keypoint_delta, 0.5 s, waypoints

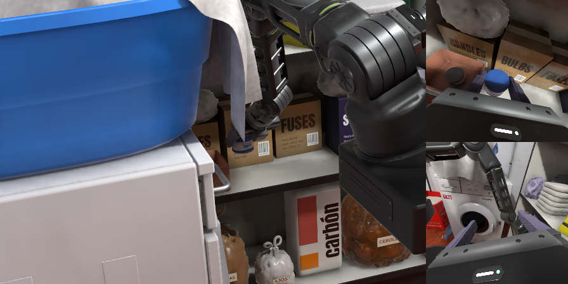R 288 408 1511, -94 27 -22, -30 -33 89, 110. L 16 677 1719, -30 64 71, 92 0 39, 57. Camera 790, -3 37 93, 100 8 0

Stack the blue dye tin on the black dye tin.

R500500500500500500500500500 L414503487461498494482499475
